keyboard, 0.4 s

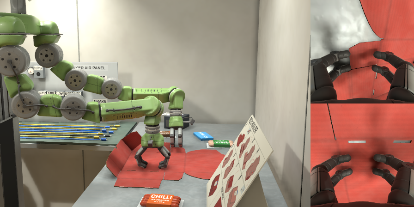R -12 530 1502, 1 100 0, -100 1 9, 47, tips 18 -31 131, 18 32 130, -18 32 130, -18 -32 130. L 99 522 1750, 2 95 -32, -10 -32 -94, 49, tips 18 31 130, 18 -34 131, -18 -34 130, -18 31 131. Base. Camera 531, 0 17 98, 100 1 0

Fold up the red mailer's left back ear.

L> d1 r6 w1 k1 x5 index 0 2 -1 middle 0 2 0
